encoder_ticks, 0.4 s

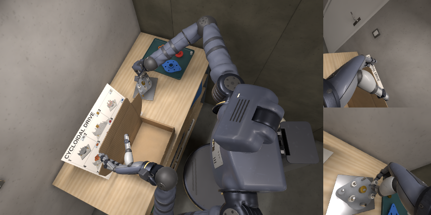R joints 99 82 -122 106 43 -55 82, 496 -502 107, 1 -2 -100, 81 -59 2, 3, tips 17 34 125, 17 58 125, 7 45 63, -10 43 55, -22 42 50. L joints 46 11 -35 140 8 -96 132, 491 7 448, 54 -84 -5, -80 -53 27, 96, tips 15 12 123, 21 -106 124, 4 -106 125, -13 -107 122, -28 -104 102. Torso joints 743. Base. Camera 232 179 1198, 11 -39 -91, -99 -3 -11
3169,2978,660,3251,2534,1422,2980,3,17,34,125,17,58,125,7,45,63,-10,43,55,-22,42,50,2574,2177,1652,3637,2138,957,3554,96,15,12,123,21,-106,124,4,-106,125,-13,-107,122,-28,-104,102,743,0,0,2048

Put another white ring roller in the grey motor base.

3152,2970,656,3242,2518,1436,2999,0,19,49,120,19,43,120,7,45,63,-10,43,55,-22,42,50,2574,2177,1652,3637,2138,957,3554,96,15,12,123,21,-106,124,4,-106,125,-13,-107,122,-28,-104,102,743,0,0,2048
